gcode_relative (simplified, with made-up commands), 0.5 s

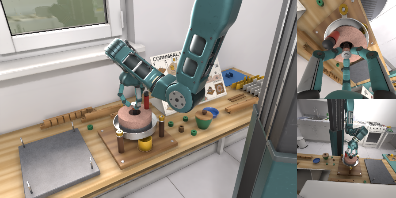R 343 -211 165, 0 0 -100, 41 91 0, 27, tips 0 -22 152, 19 11 153, -19 11 152. Base. Camera 140 552 633, 16 -85 -50, -98 -18 -2

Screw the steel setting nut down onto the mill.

G91 G1 X-0.5 Y0.2 Z-0.5 A0.1 B0.1 C54.4 S31.9
M100 (index) 1.6 0.9 -0.4
M100 (middle) -1.1 0.6 0.0
